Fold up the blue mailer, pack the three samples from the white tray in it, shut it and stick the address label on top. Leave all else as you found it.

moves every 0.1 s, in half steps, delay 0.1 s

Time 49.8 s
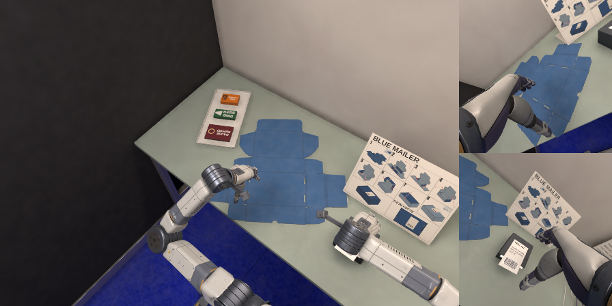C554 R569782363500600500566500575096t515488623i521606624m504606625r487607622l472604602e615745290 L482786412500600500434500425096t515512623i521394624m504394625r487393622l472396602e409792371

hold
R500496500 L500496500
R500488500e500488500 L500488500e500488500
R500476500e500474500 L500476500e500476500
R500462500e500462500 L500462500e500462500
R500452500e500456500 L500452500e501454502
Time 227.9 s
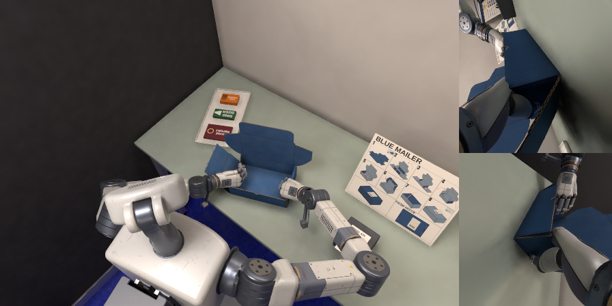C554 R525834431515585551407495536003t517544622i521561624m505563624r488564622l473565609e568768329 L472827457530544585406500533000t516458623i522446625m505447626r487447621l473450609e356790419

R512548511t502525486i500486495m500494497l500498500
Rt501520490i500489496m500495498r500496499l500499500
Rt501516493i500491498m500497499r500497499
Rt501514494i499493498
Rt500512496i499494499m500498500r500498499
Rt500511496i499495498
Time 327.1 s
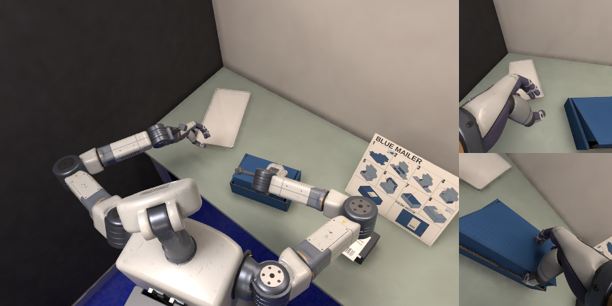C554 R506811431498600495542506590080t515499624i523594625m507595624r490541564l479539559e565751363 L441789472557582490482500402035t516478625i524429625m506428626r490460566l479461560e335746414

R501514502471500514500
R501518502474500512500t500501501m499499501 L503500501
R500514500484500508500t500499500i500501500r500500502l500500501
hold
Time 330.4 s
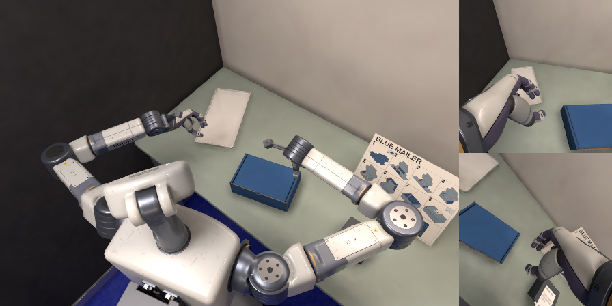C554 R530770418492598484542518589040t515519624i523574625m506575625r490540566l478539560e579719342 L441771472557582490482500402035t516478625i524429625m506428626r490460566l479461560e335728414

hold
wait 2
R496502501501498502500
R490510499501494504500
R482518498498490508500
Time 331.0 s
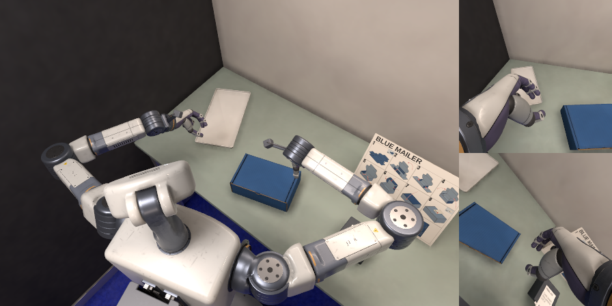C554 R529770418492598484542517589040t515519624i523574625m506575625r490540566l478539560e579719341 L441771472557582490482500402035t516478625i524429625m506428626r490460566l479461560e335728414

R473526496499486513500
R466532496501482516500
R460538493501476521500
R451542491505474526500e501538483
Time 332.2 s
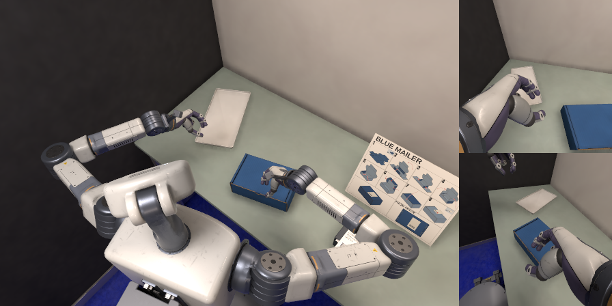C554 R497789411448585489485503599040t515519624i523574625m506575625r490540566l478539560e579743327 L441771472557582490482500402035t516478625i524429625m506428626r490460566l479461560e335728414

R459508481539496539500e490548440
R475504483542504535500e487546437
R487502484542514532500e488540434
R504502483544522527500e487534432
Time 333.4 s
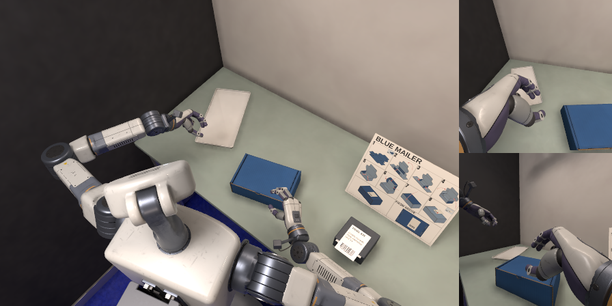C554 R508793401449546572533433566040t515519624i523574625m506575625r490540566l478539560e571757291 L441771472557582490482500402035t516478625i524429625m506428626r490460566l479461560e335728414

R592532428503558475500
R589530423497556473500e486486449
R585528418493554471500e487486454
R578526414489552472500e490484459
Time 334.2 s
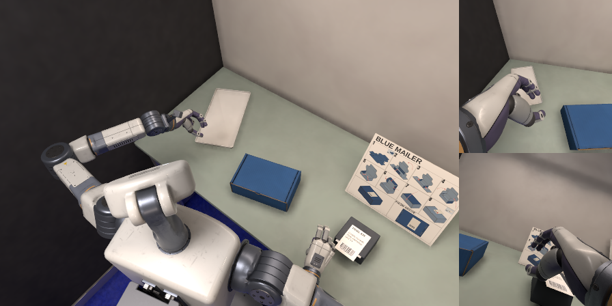C554 R545804368530556577543420541040t515519624i523574625m506575625r490540566l478539560e568749272 L441771472557582490482500402035t516478625i524429625m506428626r490460566l479461560e335728414

R537506436487528480500
R531504444489524483500
R522502457490518488500
R515500469492514491500
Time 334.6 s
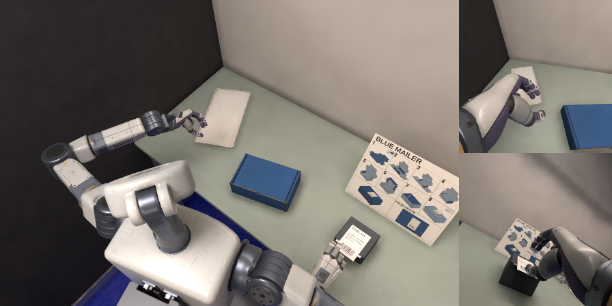C554 R553805355551557564540418541040t515519624i523574625m506575625r490540566l478539560e567747270 L441771472557582490482500402035t516478625i524429625m506428626r490460566l479461560e335728414

R510498482494508494500
R505500492
hold
hold
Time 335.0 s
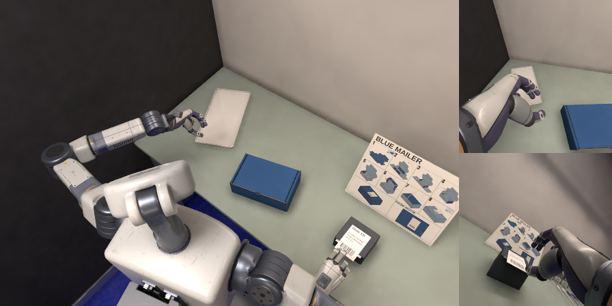C554 R555805351556558560539418542040t515519624i523574625m506575625r490540566l478539560e567746269 L441771472557582490482500402035t516478625i524429625m506428626r490460566l479461560e335728414

hold
R514524515
R529546529
R536558536502500499500
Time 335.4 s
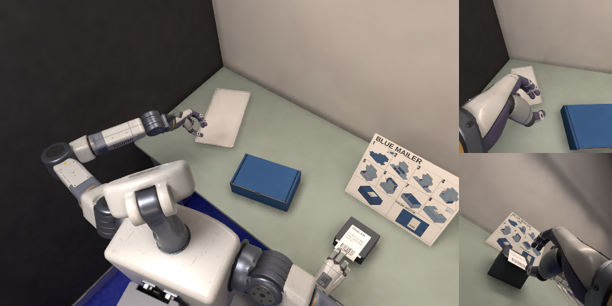C554 R557808353556558560539418542040t515519624i523574625m506575625r490540566l478539560e567747270 L441771472557582490482500402035t516478625i524429625m506428626r490460566l479461560e335728414

R533554536
R530542531
R526530529
R515514516
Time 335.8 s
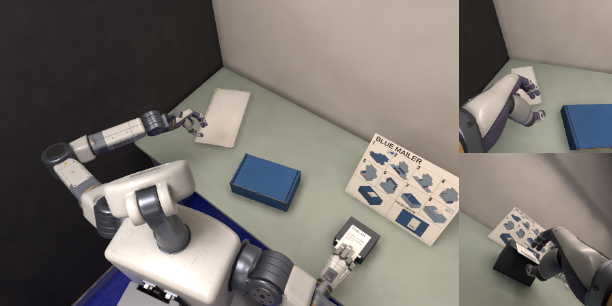C554 R563818359556557560539418541040t515519624i523574625m506575625r490540566l478539560e564755272 L441771472557582490482500402035t516478625i524429625m506428626r490460566l479461560e335728414

hold
hold
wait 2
Rt500505500i500495500m500495500
hold
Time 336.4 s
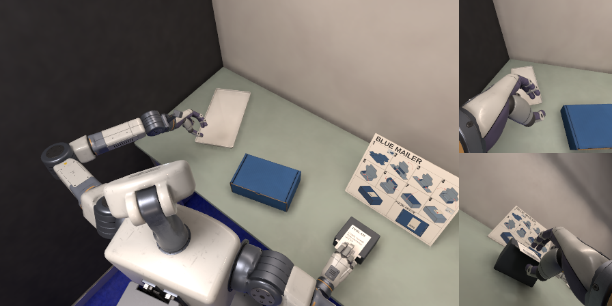C554 R565819361556557560539418542040t515519624i523574625m506574625r490540566l478539560e564756272 L441771472557582490482500402035t516478625i524429625m506428626r490460566l479461560e335728414

Ri500495500m500495500
Rt500504500i500495500m500495500
Ri500495500m500495500
Rt500504500i500495500m500495500
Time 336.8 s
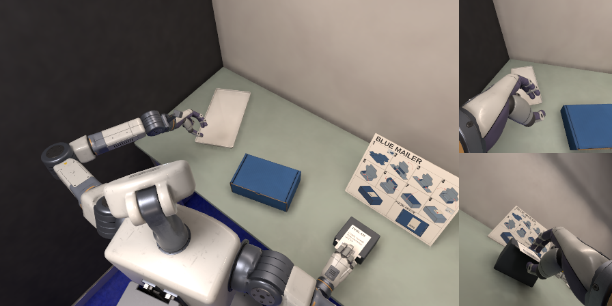C554 R565819361556557560539418542027t515525624i523567625m506567625r490540566l478539560e564756272 L441771472557582490482500402035t516478625i524429625m506428626r490460566l479461560e335728414

Rt500504500i500495500m500495500
Rt500504500i500495500m500495500
Rt500504500i500495500m500495500
Rt500504500i500495500m500495500
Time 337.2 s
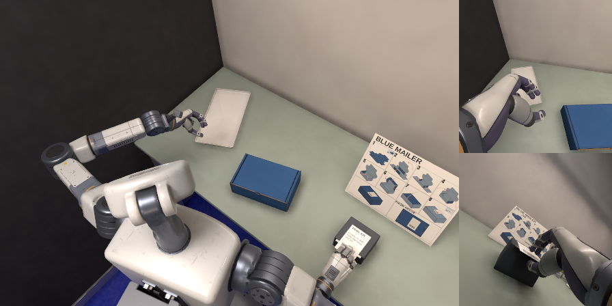C554 R565819361556557560539418542018t515529624i523562626m506562625r490540566l478539560e564756272 L441771472557582490482500402035t516478625i524429625m506428626r490460566l479461560e335728414

Rt500504500i500495500m500495500
Rt500504500i500494500m500495500
Rt500504500i500494500m500495500
Rt499505500i500495500m500495500
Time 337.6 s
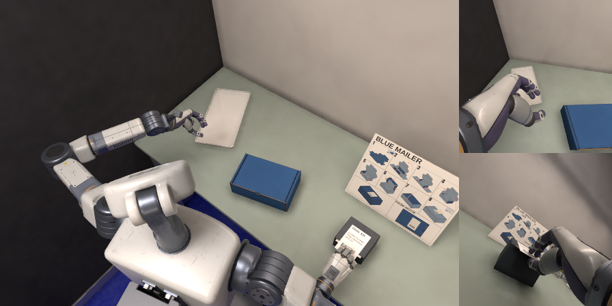C554 R565819361556557560539418542005t516535624i524554626m506555625r490540566l478539560e564756272 L441771472557582490482500402035t516478625i524429625m506428626r490460566l479461560e335728414

Rt499505500i500498499
Rt500503499i500497499m500498499
R501502502t500507497i499495498m500496497r500500499l501500499
Rt501511496i498493498m500494497r500500497l501500497
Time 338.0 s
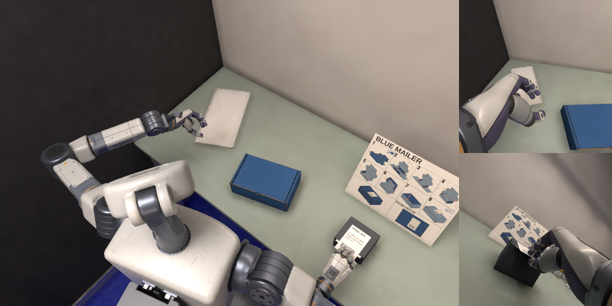C554 R565819361556557560539418541003t515535625i524553626m506553626r490540566l478539560e564756272 L441771472557582490482500402035t516478625i524429625m506428626r490460566l479461560e335728414

Rt501513496m499493497
Rr500500497l501500497
Ri498493497m499493496r500500497l501501497
Rt502510497r500500497
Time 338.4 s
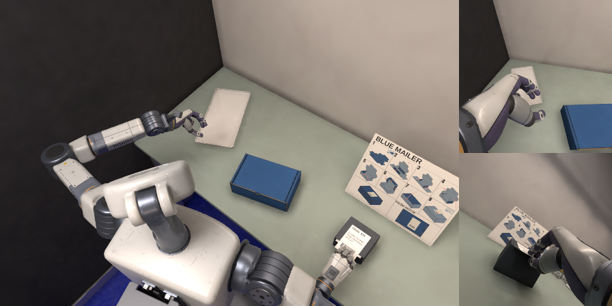C554 R565819361556556560539417541000t515538624i524552626m506553626r490540563l479539556e564756272 L441771472557582490482500402035t516478625i524429625m506428626r490460566l479461560e335728414

Rr500500497l500500498
Rr500500497l500500498
hold
hold
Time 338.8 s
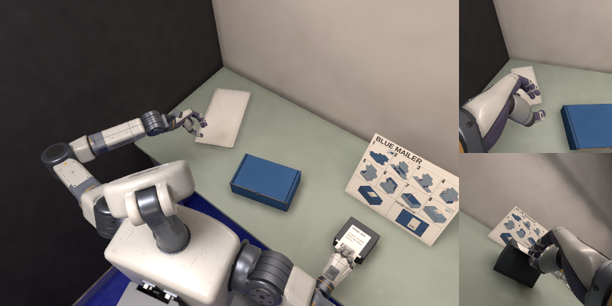C554 R565819361556556560539417541000t515537624i524552626m506553625r490540559l479540553e564756272 L441771472557582490482500402035t516478625i524429625m506428626r490460566l479461560e335728414

R498492497r500501498l500501498 L515510497505514504500t500497499m500502499
R494478494 L527518494510528505500t500491498i500503499m500505498r500499498l500499499
R492462491 L536524493513536506500t500497499i500501500m500502499r500500499l500499500
R486446485m500496498r499501499l500501499 L533522493513536506500t500492499i499503500m500504499r500500498l500499498
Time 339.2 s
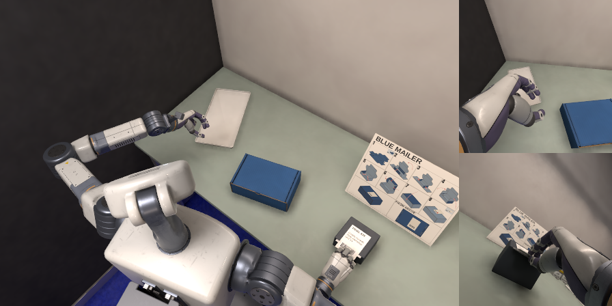C554 R565816361556557560539418541000t516539624i523551625m506551624r491541557l479541551e565753272 L444773472553583487471503404027t516473623i524430624m506432624r490460565l479461559e338729416

R483418485 L533522488513536506500t499503501i500500501m500499501r500500501l500500501
R482402495 L532522491513536506500t500498500i500501500m500501500r499500500l501500500
R477410527502498499500t501508497r500502499 L534524494514536507500t500505501m500498501r500500501l500500501
R468432564503494498500 L536524493514538507500
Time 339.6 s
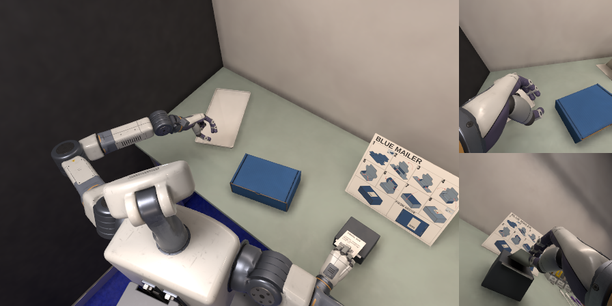C554 R561802358556557560539418542000t516539624i523550625m506550624r490541556l478541551e569744272 L450777469547586482450509414026t515472624i523431625m506432625r490460565l479461559e342731419

R462460592505492497500 L535524492513538508500
R459478603507492496500 L535524492512536507500
R458490608507492496500 L537524490513536506500
R458492608507490496500 L535524492513536506500
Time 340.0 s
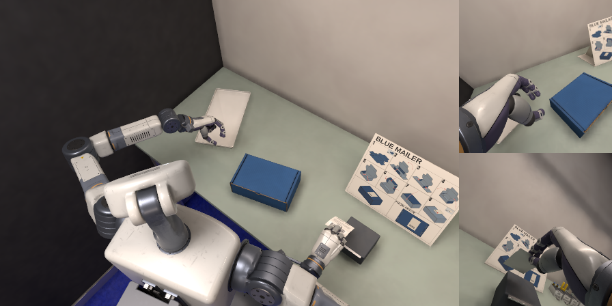C554 R553792377554554564535416541000t516539624i523550625m506550624r490543556l478542551e565757276 L458783468536591479427514433029t515475624i523431625m506431625r490460566l478460559e350735425

R455494608505490497500 L535524492513536506500
R451494608505490497500 L534524490514536507500
R446498604508490497500 L534524490514536507500e542510520
R442500602507488496500 L534522490513536506500
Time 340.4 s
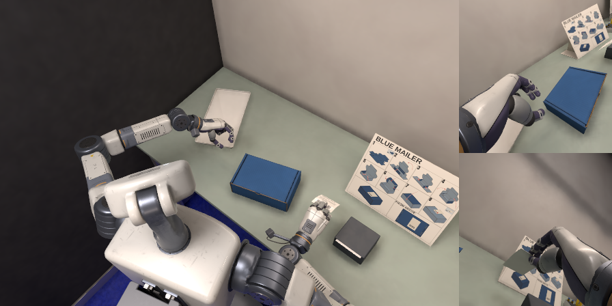C554 R544791398552550569531413540000t516539624i523550625m506550624r490543556l478542551e557775288 L464788466527594480412515454029t515475624i523431625m506431625r490460566l478460559e358738429

R435504597507488496500e457558580 L535524492512536507500
R427506593507488496500e455552582 L534526490512536507500
R420512586507488496500e449548579 L534524490514536507500
R414516577507488496500e445544574 L534524490514536507500
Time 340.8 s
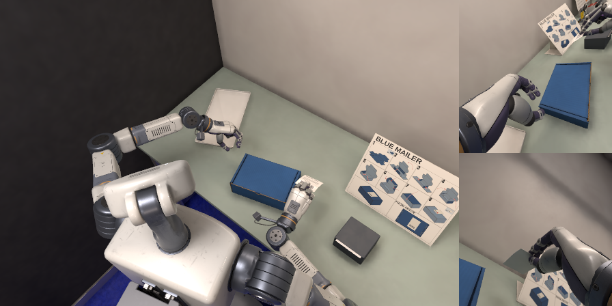C554 R531791417548545575525411537000t516539624i523550625m506550624r490543556l478542551e547786304 L471793464518597482403514479029t515475624i523431625m506431625r490460566l478460559e368741432

R410518570507486496500e445536569 L534522490513536506500
R407518565507486496500e444530568 L536524489512536507500
R405520564507486496500e442526569 L536524489513536506500
R409518559507488496500e444520565 L536524489514538507500
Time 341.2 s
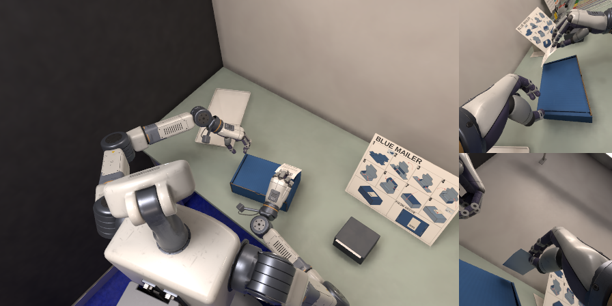C554 R513794432543540581519408535000t516539624i523550625m506550624r490543556l478542551e536792318 L477798462509599488401510505029t515475624i523431625m506431625r490460566l478460559e379743435

R441512538 L534524490514536507500
R475504516 L534522490513536508500
L533524488512536507500
Rt500509497i499495498m500497499 L535522487512534507500
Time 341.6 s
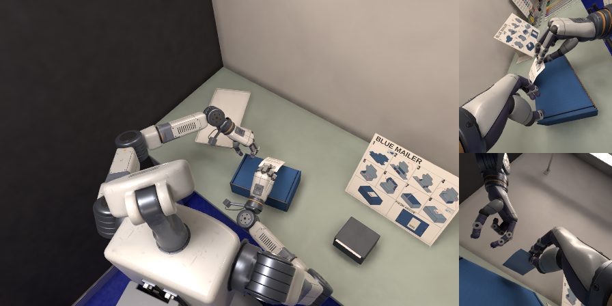C554 R502796439540537584516407534000t516539624i523550625m506550624r490543556l478542551e530794324 L483802461503600495404505527029t515475624i523431625m506431625r490460566l478460559e387744436

L522516490509522503500
R500500500500498500500
R500500500
L498500501500500500500
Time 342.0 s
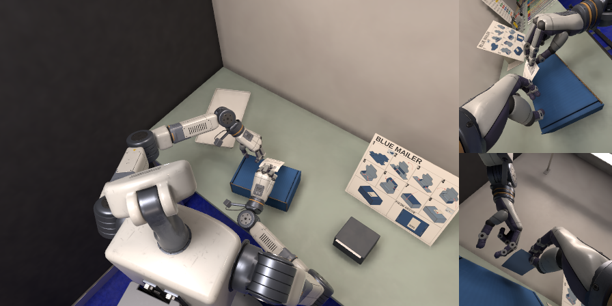C554 R503796438540537584516407534000t515539624i523550625m507551625r490543556l478542551e531794324 L488805459500600500410500543029t515475624i523431625m506431625r490460566l478460559e395745436

L500500500
hold
hold
R495516489502500499500 L504502499
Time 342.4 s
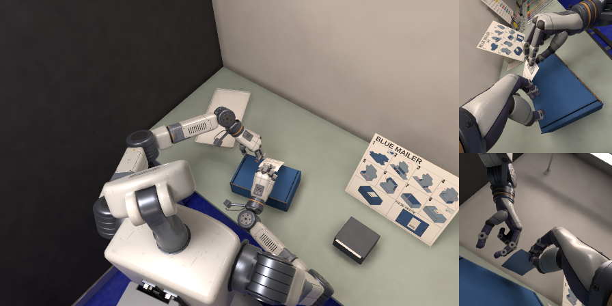C554 R503796438539537584516407534000t515539624i524550625m507551625r490543556l478542551e531794324 L488805459500600500410500543029t515475624i523431625m506431625r490460566l478460559e395745436

R490532478 L509506496
R486542471 L513508494
R490540473 L513508494
R489538476498500501500 L513508494
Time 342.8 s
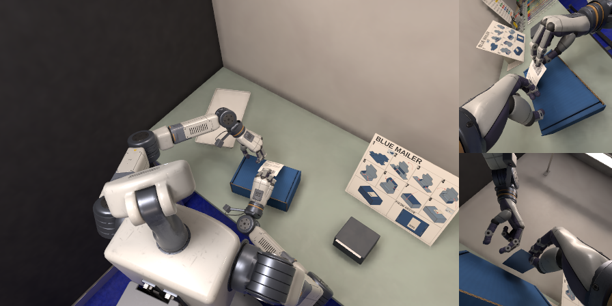C554 R501802434540536584515407533000t515539624i524550625m507551625r490543556l478542551e530795320 L489806458500600500410500543029t515475624i523431625m506431625r490460566l478460559e397746436

R491536479495502503500 L513510494
R492532484493500504500 L513510494
R493530490491500504500 L512508492
R496522493 L508504495
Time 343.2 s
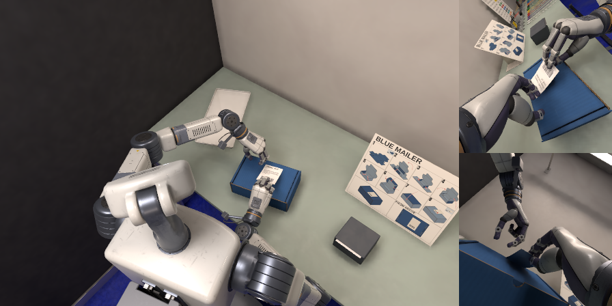C554 R499808431539539583517408535000t515539624i524550625m507551625r490543556l478542551e528796318 L491808457500600500410500543029t515475624i523431625m506431625r490460566l478460559e399747436

Re502498503
hold
hold
R500500500
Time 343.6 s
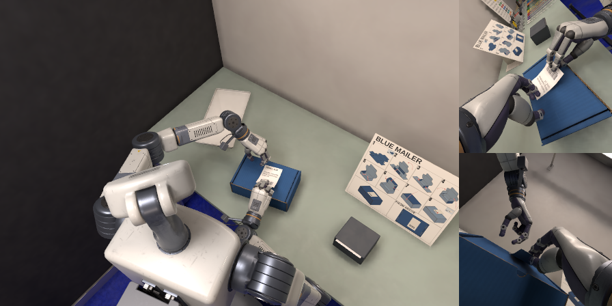C554 R499811430539542582518409538000t515539624i524550625m507551625r490543556l478542551e528795318 L492808457500600500410500543029t515475624i523431625m506431625r490460566l478460559e400747435

L515500493
L540502481
L562506471e550498496
L569506470
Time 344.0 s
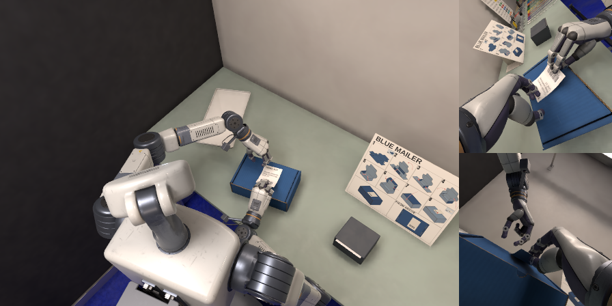C554 R499811430539542582518409538000t515539624i524550625m507551625r490543556l478542551e528795318 L497809454500600500410500543029t515475624i523431625m506431625r490460566l478460559e405747435

Ri499496499m499496498 L561514472
L540528481
L521536489
L507530496
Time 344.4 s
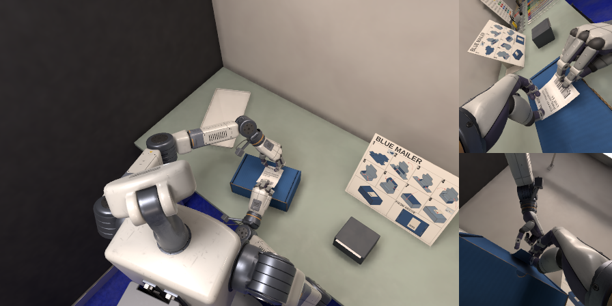C554 R499811430539542582518409538000t515539624i524550626m506551624r490543556l478542551e528795318 L508813449500600500410500543029t515475624i523431625m506431625r490460566l478460559e414749433

L502524499
L500522500
L500522500t499500500
hold
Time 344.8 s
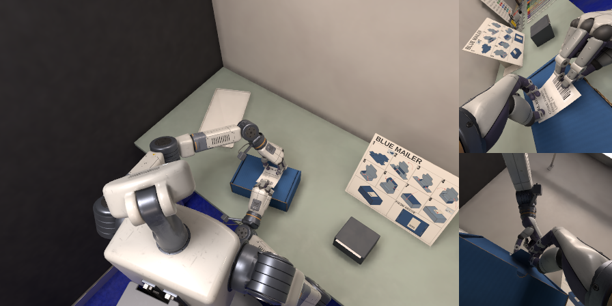C554 R499811430539542582518409538000t515539624i524550626m506550624r490543556l478542551e528795318 L508816449500600500410500543030t516476624i523431625m506432625r490460566l478460559e415751432

L497522499m500498501
hold
Lt499496499m500501500
Rt500507498m500497499 Lt500490498i500503499m500503499r500500498l501500498
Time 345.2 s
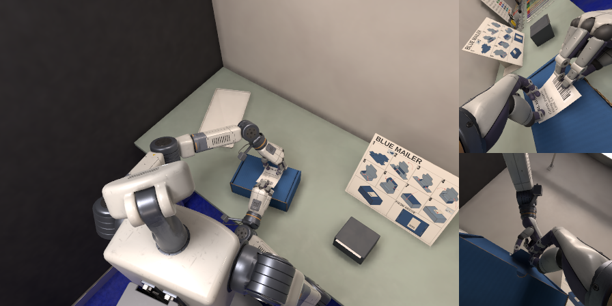C554 R499811430539542582518409538000t515539624i524550626m506550624r490543556l478542551e528795318 L509816449500600501410500543030t516477624i523431625m506432625r490460566l478460559e415751432

Rt500503500i500499500m500499500 Lt501484497i499506499m500506499r500500497
R501496502t500499500i500501500m500501500 Lt501482496i499507499m500507498l501500497
R501494502t500497500i500503500m500503500 Lr500500497
R503494501t500495499i500508501m500506499 L503520498t500492498i500501500m500499500r500500497l500500498
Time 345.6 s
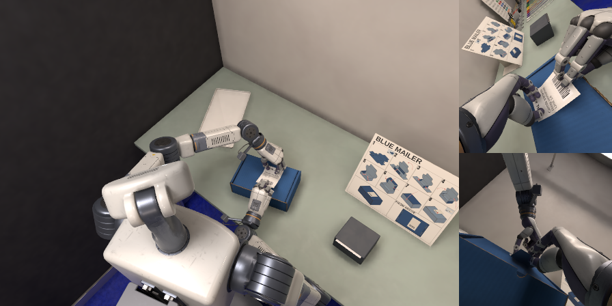C554 R499811430539542582518409538000t515538624i524551626m506551625r490543556l478542551e528795318 L508816449500600501410499543018t516470623i523437624m506438623r490460563l479460557e415751432

R501496497t500489500i500514501m500512501r500498504l500499503 Lt499503502i501496502m500496502r500500497l500500498
R497494495t500489500i500512500 Lt499508503i501493503m500494503r500500497l500500498
R496496493t499491499i500506499m500507501r500498507l501498506 Lt499510503i501492503m500494503l500499498
R496498493l501499503 Lt499511503i501492502m500494502r499499499
